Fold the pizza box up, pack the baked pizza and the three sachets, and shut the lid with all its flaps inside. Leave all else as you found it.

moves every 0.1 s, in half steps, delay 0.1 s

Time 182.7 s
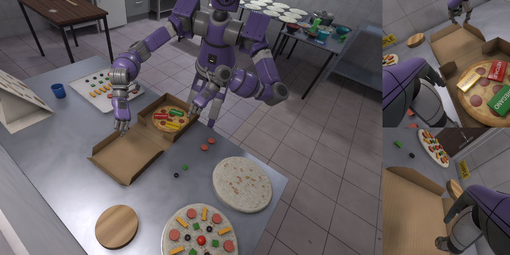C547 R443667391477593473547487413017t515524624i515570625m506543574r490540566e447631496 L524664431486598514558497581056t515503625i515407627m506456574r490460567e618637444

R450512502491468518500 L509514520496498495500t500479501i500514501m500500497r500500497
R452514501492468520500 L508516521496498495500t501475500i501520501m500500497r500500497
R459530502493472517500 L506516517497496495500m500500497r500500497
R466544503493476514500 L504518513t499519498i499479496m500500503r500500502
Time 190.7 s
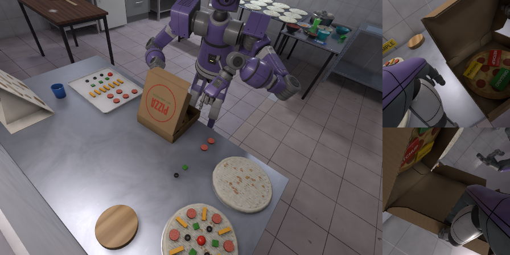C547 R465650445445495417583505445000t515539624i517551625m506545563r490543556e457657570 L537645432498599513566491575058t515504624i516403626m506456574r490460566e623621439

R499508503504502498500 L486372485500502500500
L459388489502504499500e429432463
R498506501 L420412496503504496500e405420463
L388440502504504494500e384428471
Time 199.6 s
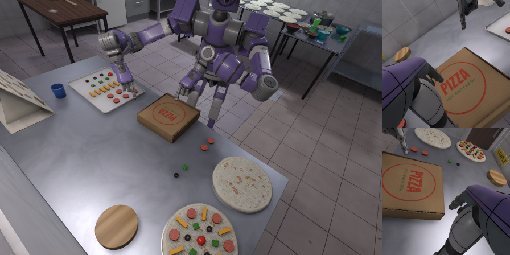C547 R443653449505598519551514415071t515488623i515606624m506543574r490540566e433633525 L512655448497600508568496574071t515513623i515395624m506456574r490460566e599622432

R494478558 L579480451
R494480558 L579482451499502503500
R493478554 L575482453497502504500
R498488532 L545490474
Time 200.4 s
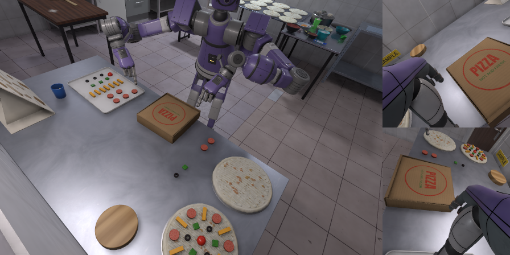C547 R441647466505598519552514415071t515488623i515606624m506543574r490540566e429628541 L535649434493600506569500572071t515513623i515395624m506456574r490460566e630615441

hold
hold
R500500500
hold
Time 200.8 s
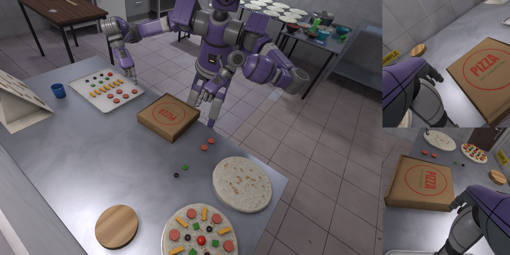C547 R441647466505598519552514415071t515488623i515606624m506543574r490540566e429628541 L535649434493600506569500572071t515513623i515395624m506456574r490460566e630615441

hold
hold
hold
hold
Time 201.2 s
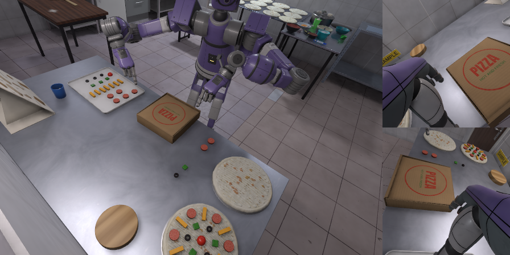C547 R441647466505598519552514415071t515488623i515606624m506543574r490540566e429628541 L535649434493600506569500572071t515513623i515395624m506456574r490460566e630615441

hold
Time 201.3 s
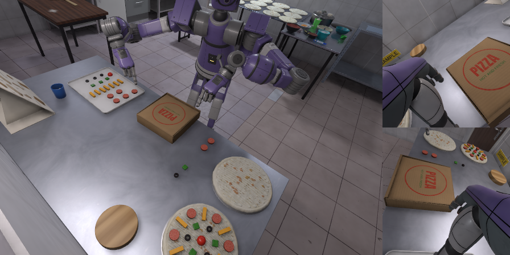C547 R441647466505598519552514415071t515488623i515606624m506543574r490540566e429628541 L535649434493600506569500572071t515513623i515395624m506456574r490460566e630615441

hold
hold
hold
hold
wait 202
done
